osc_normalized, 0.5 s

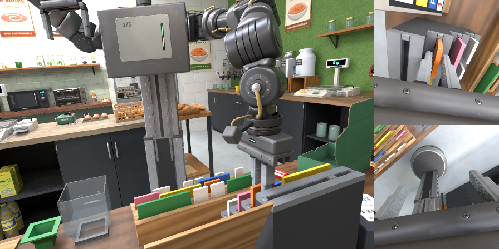R 332 -199 599, 0 0 -100, 0 -100 0, 110. L 647 312 207, 0 -1 -100, -93 -38 0, 17. Base. Camera 1046 184 447, -97 -4 -23, -2 100 -8

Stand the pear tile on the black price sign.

[0.000, 0.000, 0.000, 0.000, 0.000, 0.000, -1.00, -0.103, -0.037, 0.190, -0.005, 0.013, 0.000, 0.46, 0.000, 0.000, 0.000]
